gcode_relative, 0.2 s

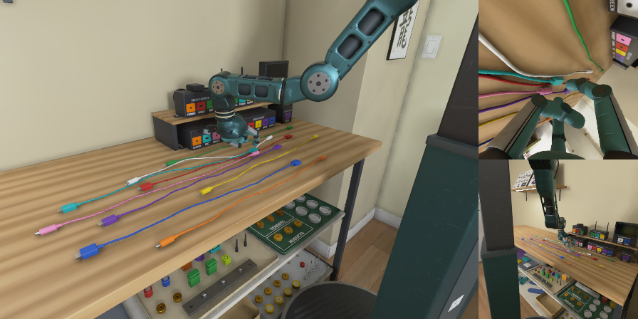R 432 209 37, 23 -67 -71, 22 -67 71, 34, tips 0 29 106, 20 12 152, -20 11 152. Base. Camera -311 623 370, 81 -41 -42, -45 -89 1

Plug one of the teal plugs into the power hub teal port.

G91 G1 X1.0 Y-3.1 Z-3.2
